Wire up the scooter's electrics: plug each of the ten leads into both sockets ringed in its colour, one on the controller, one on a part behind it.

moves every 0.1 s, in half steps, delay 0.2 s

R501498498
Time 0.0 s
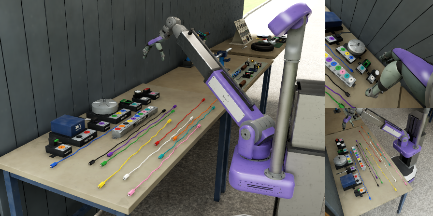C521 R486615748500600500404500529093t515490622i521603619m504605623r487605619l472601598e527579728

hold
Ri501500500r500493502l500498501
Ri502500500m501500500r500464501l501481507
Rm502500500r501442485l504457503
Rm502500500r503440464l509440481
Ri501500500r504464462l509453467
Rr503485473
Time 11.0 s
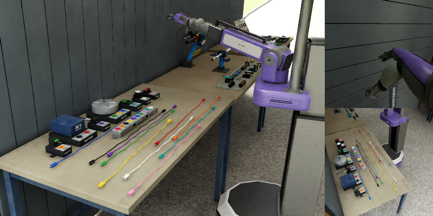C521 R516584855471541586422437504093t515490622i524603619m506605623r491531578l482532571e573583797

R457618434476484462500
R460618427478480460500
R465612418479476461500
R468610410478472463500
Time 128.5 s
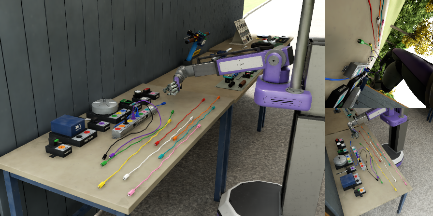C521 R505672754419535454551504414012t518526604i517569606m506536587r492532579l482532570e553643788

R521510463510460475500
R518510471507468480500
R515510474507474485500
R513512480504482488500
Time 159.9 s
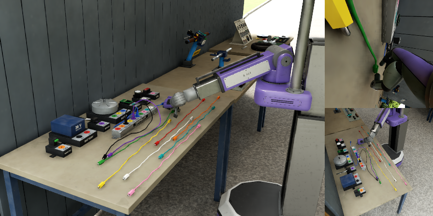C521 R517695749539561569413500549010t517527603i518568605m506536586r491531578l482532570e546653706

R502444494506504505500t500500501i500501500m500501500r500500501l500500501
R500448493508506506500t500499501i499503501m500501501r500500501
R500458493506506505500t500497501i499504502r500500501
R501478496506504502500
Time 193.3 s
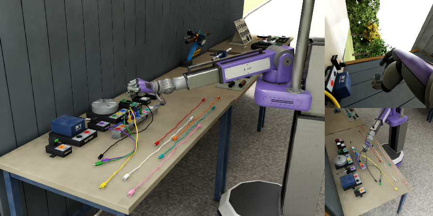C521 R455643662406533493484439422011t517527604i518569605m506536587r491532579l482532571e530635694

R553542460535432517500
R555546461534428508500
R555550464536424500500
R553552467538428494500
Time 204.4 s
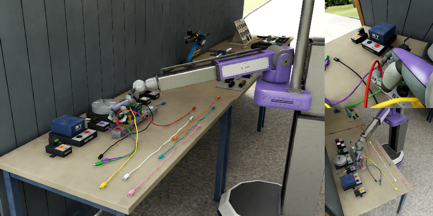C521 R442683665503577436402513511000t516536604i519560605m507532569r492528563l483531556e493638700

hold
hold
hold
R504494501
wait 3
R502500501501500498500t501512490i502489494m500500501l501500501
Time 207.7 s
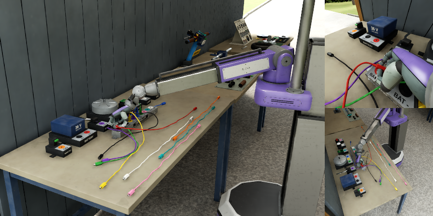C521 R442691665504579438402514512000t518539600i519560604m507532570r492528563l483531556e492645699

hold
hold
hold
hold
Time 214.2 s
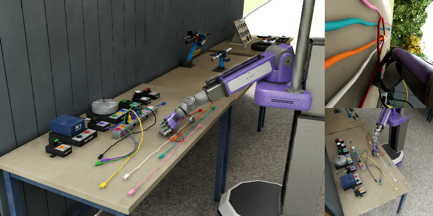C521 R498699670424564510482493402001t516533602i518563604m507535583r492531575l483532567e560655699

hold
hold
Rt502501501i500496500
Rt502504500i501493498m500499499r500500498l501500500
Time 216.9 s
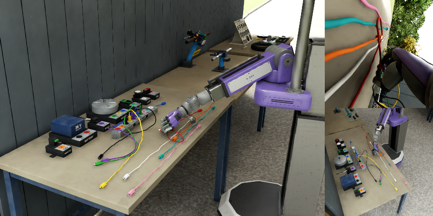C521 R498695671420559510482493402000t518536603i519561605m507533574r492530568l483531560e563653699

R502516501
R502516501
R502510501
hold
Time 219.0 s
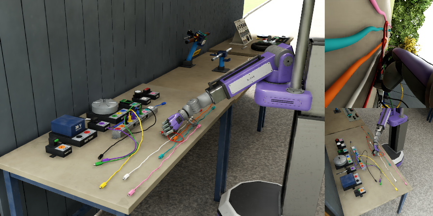C521 R499699670420559510482493402005t515530602i518567605m507533575r492530568l482531560e564657699

Rt503506499i502492496m500498496r500499496l502500496
Rt503506499m500498496
R500502503t503505499i501494498m500499496r500499496l501500496
Rm500499496r500499496l501499496
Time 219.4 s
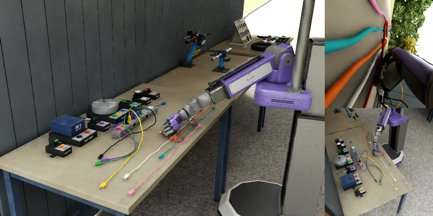C521 R499699670420559510482493402001t516533602i518563603m507534581r492530573l482531565e564657698

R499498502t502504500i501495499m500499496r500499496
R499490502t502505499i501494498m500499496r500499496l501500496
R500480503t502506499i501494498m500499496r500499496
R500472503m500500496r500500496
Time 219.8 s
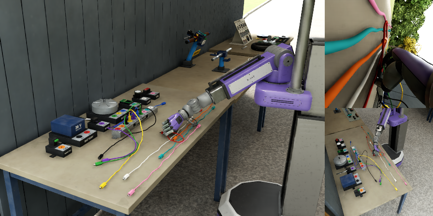C521 R499699670420559510482493402000t516535602i519561603m507532576r492529569l483531560e564656698

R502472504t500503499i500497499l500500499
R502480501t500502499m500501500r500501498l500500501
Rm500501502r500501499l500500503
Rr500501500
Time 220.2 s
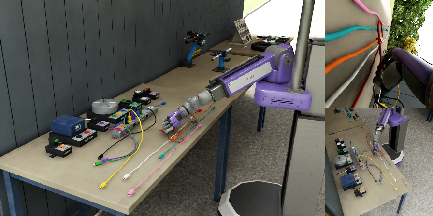C521 R499695670420559510482493402000t517536603i519560604m507532572r492528566l483531557e564653699

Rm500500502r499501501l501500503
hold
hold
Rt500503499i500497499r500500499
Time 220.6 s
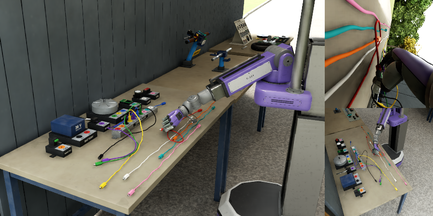C521 R499694670420559510482493402000t517536603i519560604m507533573r492529567l483531559e564652699

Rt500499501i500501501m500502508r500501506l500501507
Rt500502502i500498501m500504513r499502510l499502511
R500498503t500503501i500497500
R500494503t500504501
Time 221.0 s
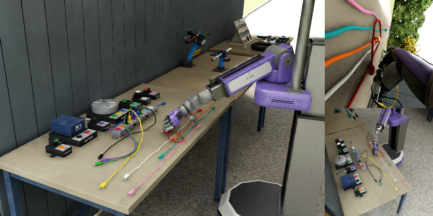C521 R499694670420559510482493402000t518539602i519557602m507533576r492530569l483531561e564652699

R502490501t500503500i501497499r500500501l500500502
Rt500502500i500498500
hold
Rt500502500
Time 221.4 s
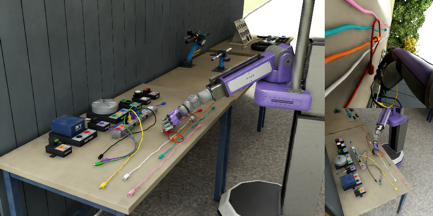C521 R499693670420559510482493402000t518541604i520554603m507536587r491532578l482532570e564651699

R502496501t500496499i499504500
R502490501t500493499i499507501
R502482501t500490501i499510502
R500470503t500489501i498510502
R499460502t500491502i499508501
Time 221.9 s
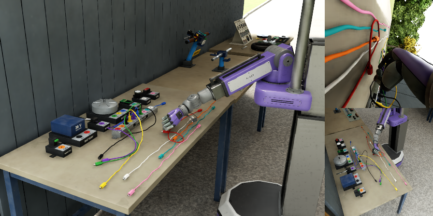C521 R499692670420559510482493402000t517538604i519557604m507536587r491532579l482532570e564650699

R494456501t500495500
R493458500499498502500t500498499
R492466501
R493478502500498500500
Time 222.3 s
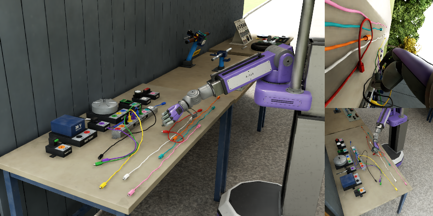C521 R499685670420559510482493402010t517527605i518568605m507536587r491532579l482532570e564645699

R496494502500498500500
R497506500
R500510500
R502506501
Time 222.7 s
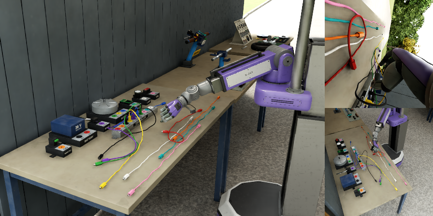C521 R497681670420559509484493402011t517527604i518569605m507536587r491532579l482532570e563641699

R502502501
hold
hold
R508508503t500501500i500499500
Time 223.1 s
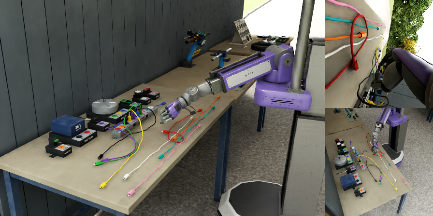C521 R497682670420559509484493402011t517527604i518569605m507536587r491532579l482532570e562643699

R514520505
R521532509499498502500t501506498i501494497m500499498r500499498l501500499
R525540510t500501500i500498500m499500500r500500499l501500501
R523544510t500501499i500498499l500500501
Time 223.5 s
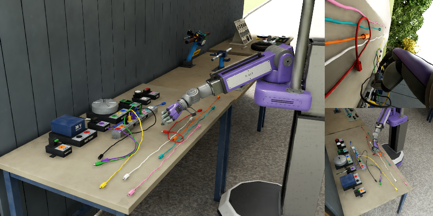C521 R499685671420559509484493402009t517528604i518568605m507536587r491532579l482532570e563644700

R517544508t500507498i501493497m500499497r500499497l501500498
R509542505t500500501i500500501m500500501r500500499l500501501
R503536502
R502526501i499504502m500501502r500500501
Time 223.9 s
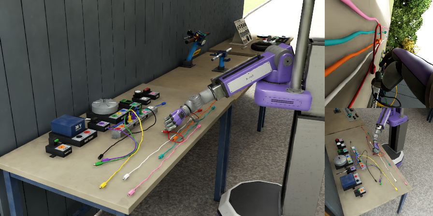C521 R503695672419558508485492401000t518533602i519561603m506535585r491531577l482532569e567652701

R502514501
R502508501
hold
Rt504499501
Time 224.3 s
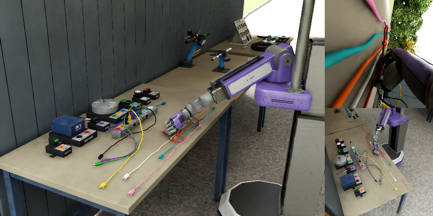C521 R503699672419558508485492401005t515531603i518565605m506536587r491531579l482532571e567657701

hold
Rt503500502i500498500
Rt503504501i501495499
R499502502
Ri501495499
Ri501495499
Rt502502500
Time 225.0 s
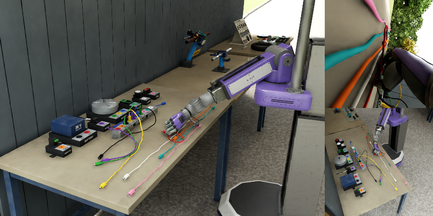C521 R503699672419559508485492401002t515533604i518564605m506536587r491531579l482532571e567657701

Rt502503501i501495499
Rt502498500i500499499
Rt502501499i500497498m500500499r500500498l501500499
Rt502504498i501494497m500498496r500499496l501499496
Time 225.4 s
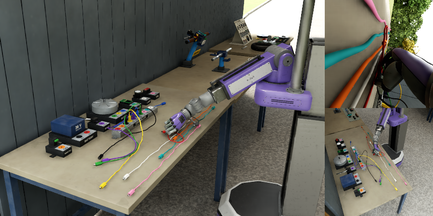C521 R503699672419558508485492401000t515535604i518562605m506536587r491531579l482532571e567657701

Rt503506497i502492496m500498496l502499496
Rm500498496r500499496l502499496
Rt502506498m500498496r500499496l502500496
Rt502506498i501493497m500498496r500499496l501499496
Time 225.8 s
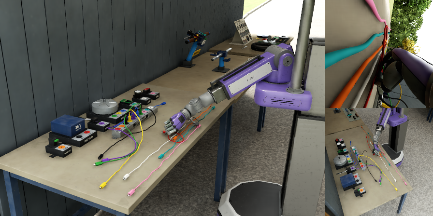C521 R503699672419558508485492401000t516535603i519560604m506535584r491531576l482532567e567657701

R502500501m500499496r500499496l501499496
R502490501m500499496r500499496l501499496
R500480503m500499496r500499496
R500470503i501495498m500499496r500499496l500500498
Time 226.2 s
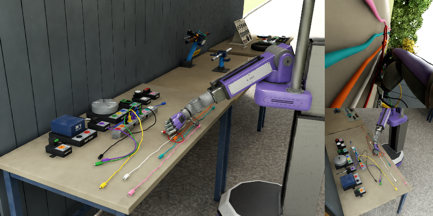C521 R503699672419559508485492401000t516536603i519560603m506533579r492530572l484531562e567657701

R503470502t500503498i500497499m500499496r500499496
R503482502502500501500t500502498m500500497r500500497l500501500
R502492501i500497499m500501499r500501498l500501501
Rm500501501l500501502
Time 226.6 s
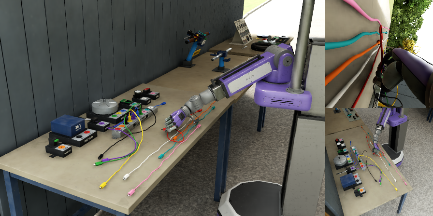C521 R503694672419559508485493401000t517536604i519560604m507532574r492528568l483530558e567653702

Rm500501502l500500503
Rt500503498i501496498m500501502r500501500
R502494501t501506496i502492496r500500499
R502488501t501509495i502490495m500500499r500500497l501500500
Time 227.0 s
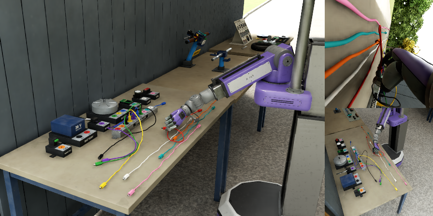C521 R503693672419558508485493401000t517536604i519560604m507533574r492529567l483531559e567652701

R499476502497500498500m500499497r500500496l501500498
R494466501494502495500t501510494m500499496
R484462501487504490500r500500497l501500499
R472462501481508485500
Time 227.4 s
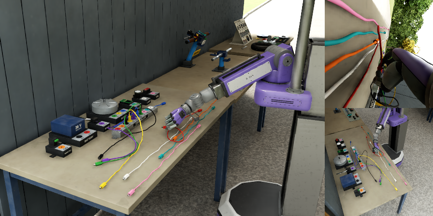C521 R503691672419559508485493401000t517536604i519559604m507533573r492529566l483531559e567650702

R457464500470512480500
R446460499461516475500
R436458498453522469500
R427456500448528465500
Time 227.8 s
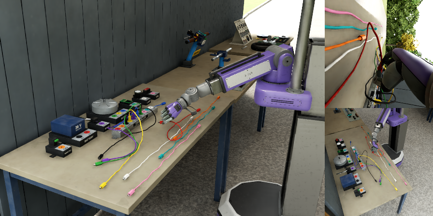C521 R497684672427568504478482404000t517536604i519559604m507532571r492529565l483531557e561643702

R421456497446530461500
R422458496449530455500t501511493i502490494m500500499r499500498
R423462499451530452500i502490495l500501500
R421466497452532451500t501512492i501489493
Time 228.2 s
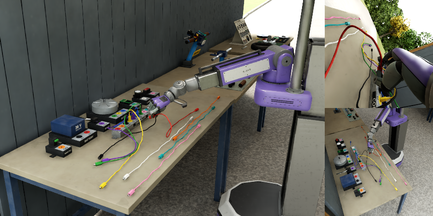C521 R483676670446583489454460421000t517536604i519559604m507532571r492529565l483531557e544637704

R422472496455536447500t502514491i501487492
R424476497456538446500t502512492i502489493l501500500
R426480498459542446500t503514491i503487492
R427482497460544447500t503516489i503485491
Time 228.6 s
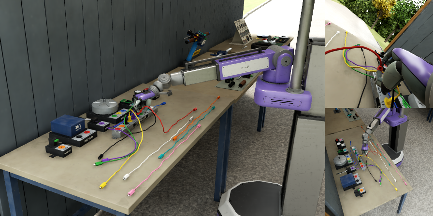C521 R467670668474592469423461449000t516536604i519559604m507532570r492529564l483531557e524630704

R430486496466546449500t503518487i504484489
R435492496471544452500t503520485i504482487
R447506497475538460500t503521485
R458522498480532470500
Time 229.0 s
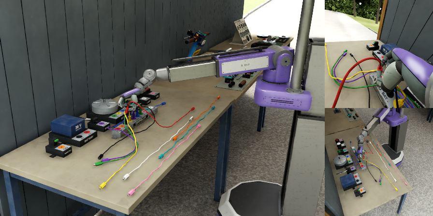C521 R452667666497586449402487484000t516536604i519559604m507532570r492529564l483531556e505625703

R473540499489524479500t504519486i504483489
R484554498493516487500t503515489i502487492m500500499r500500498l501500500
R496558499496508495500t503510493i502491496l501500499
R500552500t502510493l501500500
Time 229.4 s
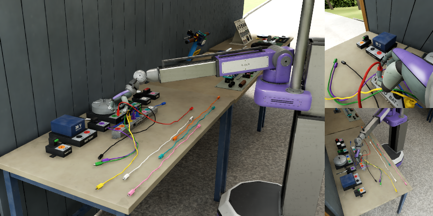C521 R443671665504578437401511507000t515537604i519559604m507532570r492529564l483531556e494628701

R503538502r500500499
R502520501t503510494i501489493
R503508502
hold
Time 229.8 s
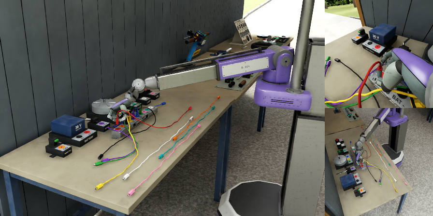C521 R442682665504577436401514510000t516537604i520559605m507532569r492529563l483531555e492637700

hold
hold
hold
hold
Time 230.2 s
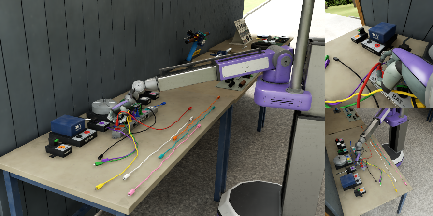C521 R442684665504577436401514510000t516537604i524559604m507532569r492529563l483531555e493639700

R503494500
hold
hold
hold
R503500502511500496500
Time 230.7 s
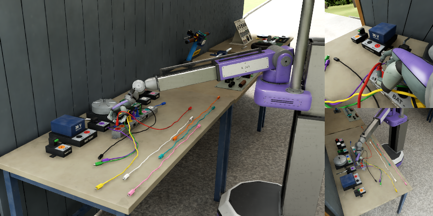C521 R442683665504577436401514510000t516537604i524559604m507532569r492529563l483531555e493638700

R505504504522500491500
R503504502527500488500t503511494i497489493m500500501r499500500l501500502
R503502502526500490500t503510495i497490494
R503500502515500494500t503512493i499488492
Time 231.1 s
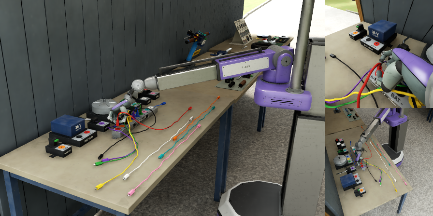C521 R442685665507582444402516512000t516537604i524559604m507532569r492529563l483531555e492636698

R503498502507500498500t502510494i501489494
Rr500500499
hold
hold
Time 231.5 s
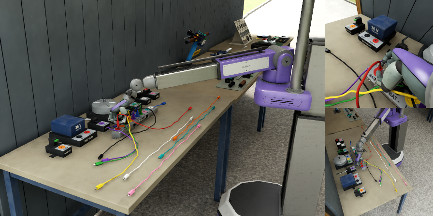C521 R443685666510587452403519514000t516536604i519559604m507532570r492529564l483531556e490634694

R501498498495500504500
R501498498490500507500
R501500498488500509500
R501500498488500509500
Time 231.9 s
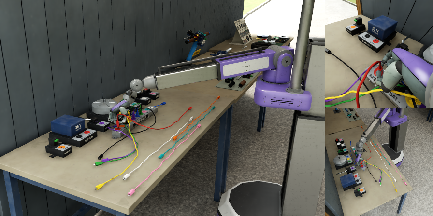C521 R442685665509586450403518513000t516536604i519559604m507532570r492529564l483531556e490634694

R500502500492500507500
R502506501
R504506501
R506504502
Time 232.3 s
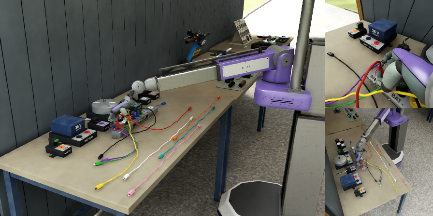C521 R442686665505583445402514512000t516536604i519559604m507532570r492529564l483531556e492637696

R503504502t502512493i502489493
R500504503t503514492i503487492
R499504502t503516490i504485490
R499504502t503518489i504484489
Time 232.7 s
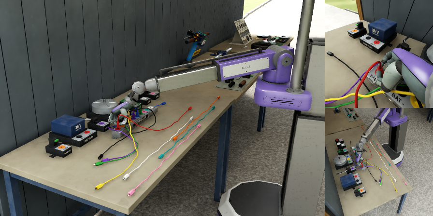C521 R442687665505583445402514512000t517536604i519559604m507532570r492529564l483531556e492638696

R501506498t503520487i504482487
Rt503522485i505481485
R504504498
Ri504481486
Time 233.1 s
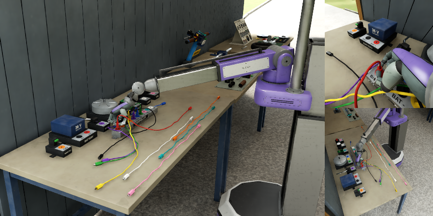C521 R442687665505583445402514512000t518536604i519558603m507532570r492529564l483531556e492639696

hold
R503504500
Rt504524483i505479484
R503510500t504528478i505476479
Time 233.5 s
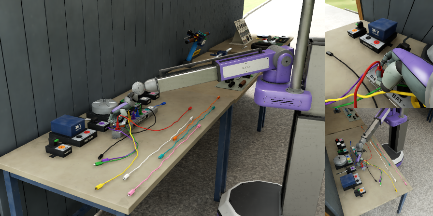C521 R442687665505583445402514512000t517536604i519558603m507532570r492529564l483531556e492639696

R503514502i506476479
R503518502t504528477
R504520501i506476479
R503524500
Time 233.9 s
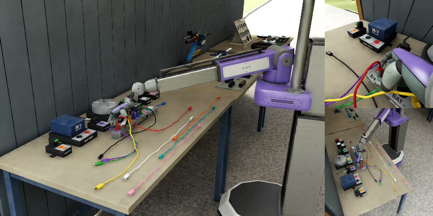C521 R442688665505583445402514512000t518536604i519558603m507532570r492529564l483531556e492639696

R503528500
R503524500498500499500
hold
hold
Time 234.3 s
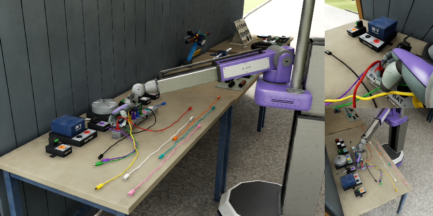C521 R442690665504583445402513512000t519536604i519558602m507532570r492529564l483531556e492641696

R503510500
R503502500
R503494500500500500500
R503486500499500502500
R503486500
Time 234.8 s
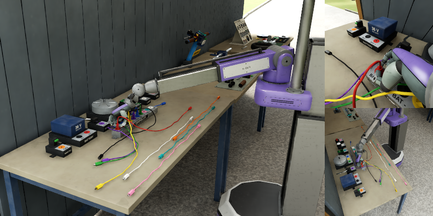C521 R442690665505583445402514512000t519536604i519558602m507532570r492529564l483531556e492641696

Rt504525479i506477481
Rt505527476i507475478
R502490501
R502492501t505527478l500500501
